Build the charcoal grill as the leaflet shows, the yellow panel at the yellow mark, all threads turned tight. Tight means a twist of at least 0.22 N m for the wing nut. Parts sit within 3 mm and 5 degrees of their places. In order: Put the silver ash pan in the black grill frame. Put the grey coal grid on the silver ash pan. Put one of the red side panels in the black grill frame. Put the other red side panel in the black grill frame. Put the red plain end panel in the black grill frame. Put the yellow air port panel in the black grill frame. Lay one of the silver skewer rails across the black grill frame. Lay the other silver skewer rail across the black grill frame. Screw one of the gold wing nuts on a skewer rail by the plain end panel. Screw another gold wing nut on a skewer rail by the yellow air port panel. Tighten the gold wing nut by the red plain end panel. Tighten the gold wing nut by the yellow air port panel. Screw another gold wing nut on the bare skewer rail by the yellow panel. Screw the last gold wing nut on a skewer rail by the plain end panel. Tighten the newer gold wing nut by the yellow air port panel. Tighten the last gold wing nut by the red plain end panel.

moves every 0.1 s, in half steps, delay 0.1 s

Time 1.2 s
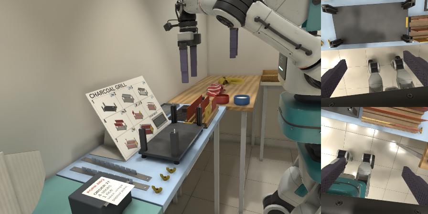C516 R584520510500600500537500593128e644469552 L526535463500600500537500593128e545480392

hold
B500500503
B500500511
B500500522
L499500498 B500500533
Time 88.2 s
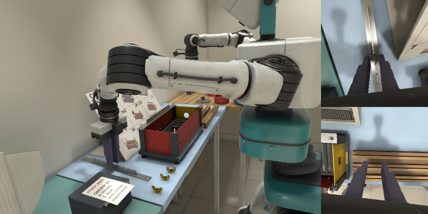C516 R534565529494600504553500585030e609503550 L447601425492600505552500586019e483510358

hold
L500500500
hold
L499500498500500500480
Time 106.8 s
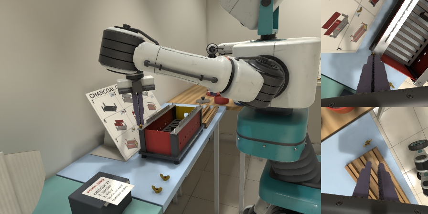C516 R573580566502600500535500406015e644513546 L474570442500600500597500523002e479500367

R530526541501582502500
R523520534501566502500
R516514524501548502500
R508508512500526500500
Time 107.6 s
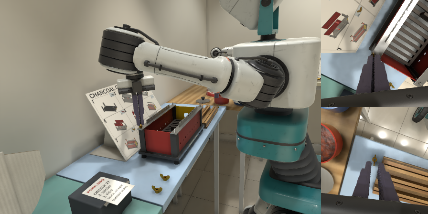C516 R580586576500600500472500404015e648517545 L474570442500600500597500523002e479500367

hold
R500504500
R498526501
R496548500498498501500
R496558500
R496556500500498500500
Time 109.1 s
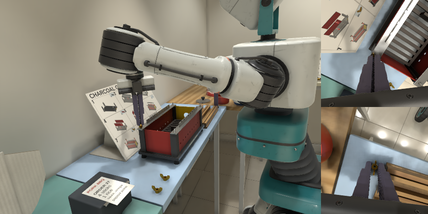C516 R579602576500600500474500403015e646520546 L474570442500600500597500523002e479500367

R500500500
hold
hold
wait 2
R500472500
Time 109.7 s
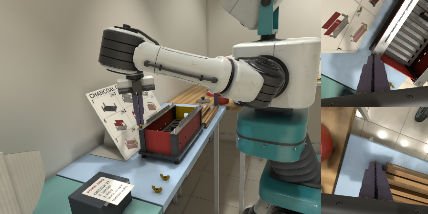C516 R579602576500600500474500403002e646520546 L474570442500600500597500523002e479500367

R496440497
R483426482
R466428465
R447446448
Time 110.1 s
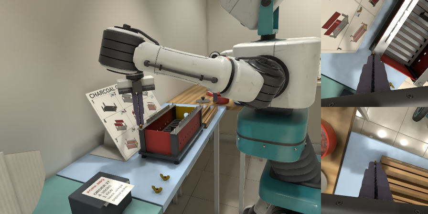C516 R576589573500600500474500403002e647518546 L474570442500600500597500523002e479500367

R431466433500502500500
R426474427
R426476427e440468508
R426476427e438464505
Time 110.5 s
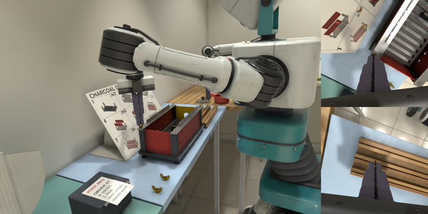C516 R561581558500600501473501404002e638513548 L474570442500600500597500523002e479500367

R426474427
R426474429
R426476429
R426474427498502501500
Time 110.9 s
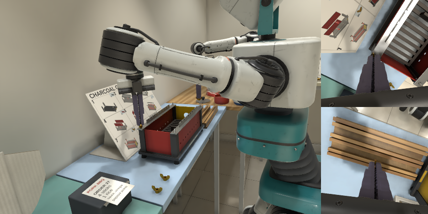C516 R545575542500600500473500404002e622506548 L474570442500600500597500523002e479500367

R426474427e421468482
R426474429
R426474429
R426476429
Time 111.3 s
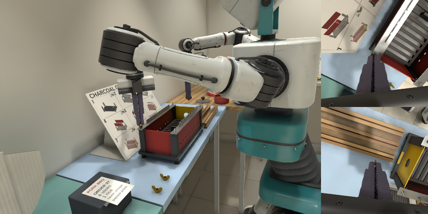C516 R529569526500600500472500404002e604499544 L474570442500600500597500523002e479500367

R430476431
R443480445
R459486460
R479494479
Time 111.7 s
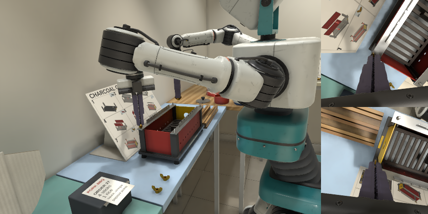C516 R515565512500600500472500404002e587496537 L474570442500600500597500523002e479500367

hold
R501500502500502500500
hold
R498500501500500500500
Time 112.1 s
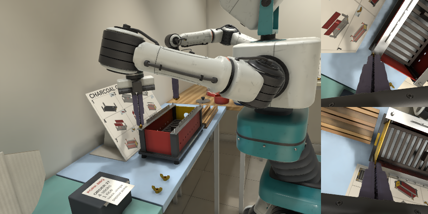C516 R514564510500600500471500404002e584495535 L474570442500600500597500523002e479500367

hold
R498502501
R485504505
R473508508
R477510507
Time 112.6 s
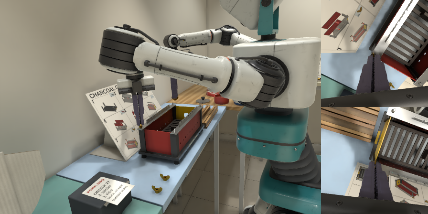C516 R511565511500600500472500404002e583496535 L474570442500600500597500523002e479500367

R488508503
R496506502
R498506501
R498508501
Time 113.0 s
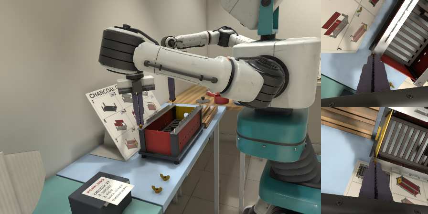C516 R509566512500600500472500404002e581497534 L474570442500600500597500523002e479500367

R500510500
R500512500
R500512500
R500510500e499496498
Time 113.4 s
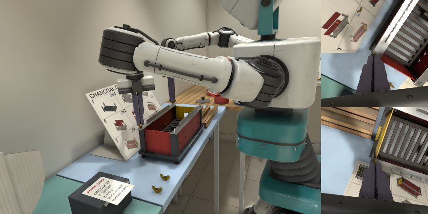C516 R509569512500600500472500404002e580498534 L474570442500600500597500523002e479500367

R500508500
hold
hold
R498502501500500500539 L499502498500500500539
hold
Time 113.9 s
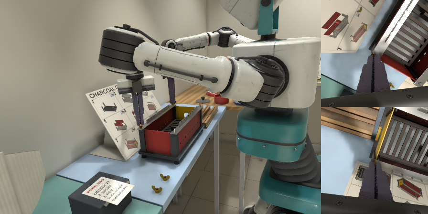C516 R509570512500600500472500404002e580498534 L474570442500600500597500523002e479500367

hold
hold
hold
hold
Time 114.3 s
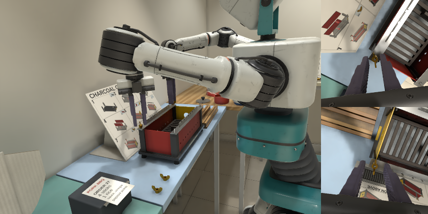C516 R509570512500600500472500404041e580498534 L474570442500600500597500523036e479500367

R493504508 L498502490
R478510524 L491510471e503500470
R477510535 L478512464
R489506543 L467506472
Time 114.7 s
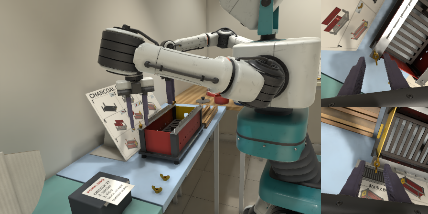C516 R506571514500600500471500404041e579499533 L473571439500600500597500523041e479500364

R508502540 L464500488
R526500532 L461500507
R538500515 L468500526
R545500501 L479500539
